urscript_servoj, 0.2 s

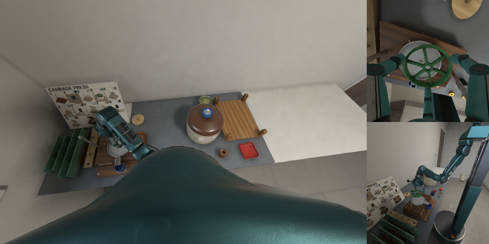R joints -40 26 97 24 -90 148, 414 337 148, 0 0 -100, -20 -98 0, 106, tips 0 -62 153, 54 31 153, -52 30 153. Torso joints 725. Base. Camera 96 -7 803, 49 -6 -87, -11 -99 0
servoj([-0.6958, 0.4468, 1.6970, 0.4143, -1.5650, 2.5894])
rq_move(72)
set_thumb([0.000, -0.062, 0.153])
set_index([0.054, 0.031, 0.153])
set_middle([-0.052, 0.030, 0.153])
set_torso([0.725])
set_base([0.000, 0.000, 0.0000])

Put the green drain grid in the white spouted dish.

servoj([-0.7571, 0.4099, 1.6434, 0.4078, -1.4775, 2.5637])
rq_move(97)
set_thumb([0.000, -0.058, 0.153])
set_index([0.045, 0.026, 0.153])
set_middle([-0.043, 0.025, 0.153])
set_base([0.000, 0.000, 0.0002])
